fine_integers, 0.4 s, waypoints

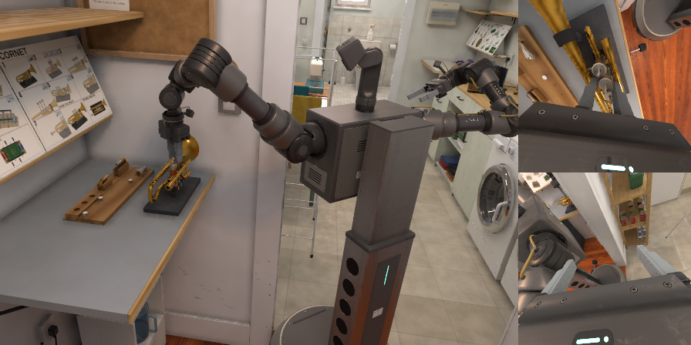R 196 -428 301, 32 81 -49, 87 -46 -18, 110. L 322 561 154, 0 0 -100, -95 -31 0, 28. Base. Camera -888 944 699, 78 -46 -43, -49 -87 5
19639,-42775,30144,-19976,-10626,-10092,11000,32228,56099,15438,25369,-18452,-31,2841,0,0,0

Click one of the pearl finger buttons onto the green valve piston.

19626,-42812,30141,-19973,-10625,-10094,11000,35613,59085,19317,28722,-13627,612,4641,8,-3,-2
